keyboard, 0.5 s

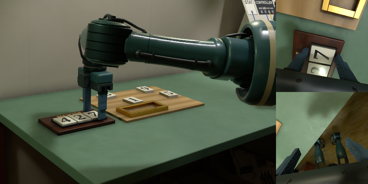R 480 105 1183, 0 100 0, 100 0 -1, 110. L -107 355 1053, 0 100 0, 62 0 -78, 66. Base. Camera 385, 1 27 96, 100 -5 0

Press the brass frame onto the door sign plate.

L> d8 r24 w5 z14
